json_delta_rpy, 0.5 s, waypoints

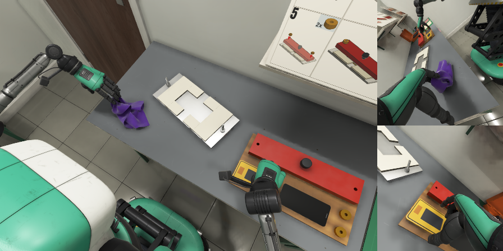R 466 -292 62, 0 0 -100, 100 2 0, 54, tips 15 0 125, 15 94 126, 6 44 74, -10 40 66, -21 39 60. L 456 367 81, 4 -1 -100, -8 100 -1, 96, tips 15 12 123, 22 -106 124, 4 -106 125, -13 -107 122, -28 -105 102. Base. Camera 250 -245 783, 33 31 -89, 52 -85 -10

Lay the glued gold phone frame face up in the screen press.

{"right": {"position": {"x": -0.5, "y": 0.1, "z": -37.3}, "rotation": {"roll": -0.2, "pitch": -0.5, "yaw": 0.0}, "thumb": {"thumb_x": 0.1, "thumb_y": 0.7, "thumb_z": 0.1}, "index": {"index_x": -0.1, "index_y": 0.7, "index_z": -0.6}, "middle": {"middle_x": 0.2, "middle_y": -0.6, "middle_z": 0.7}, "ring": {"ring_x": 0.0, "ring_y": 0.2, "ring_z": 0.2}, "little": {"little_x": -0.2, "little_y": -0.4, "little_z": 0.0}}, "left": {"position": {"x": 0.0, "y": 0.1, "z": 0.2}, "thumb": {"thumb_x": -0.1, "thumb_y": 0.3, "thumb_z": 0.7}, "index": {"index_x": -0.1, "index_y": 0.0, "index_z": 0.0}, "middle": {"middle_x": 0.1, "middle_y": -0.2, "middle_z": 0.0}, "ring": {"ring_x": 0.1, "ring_y": 0.1, "ring_z": 0.0}, "little": {"little_x": 0.1, "little_y": -0.1, "little_z": -0.1}}}
